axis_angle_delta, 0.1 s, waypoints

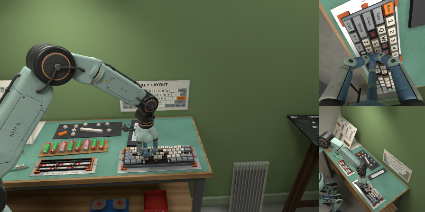R 361 -355 47, 0 0 -100, 81 -59 0, 0, tips 0 -6 146, 8 5 147, -5 4 146. Base. Camera -372 -505 716, 86 11 -50, 14 -99 1

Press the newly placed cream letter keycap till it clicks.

position: 0.0 0.2 0.1; rotation: 0.84 0.50 0.23 0.5; thumb: 0.0 -0.1 -0.1; index: -0.2 -0.1 -0.3; middle: 0.1 -0.2 -0.2
base: 0.0 0.0 0.0
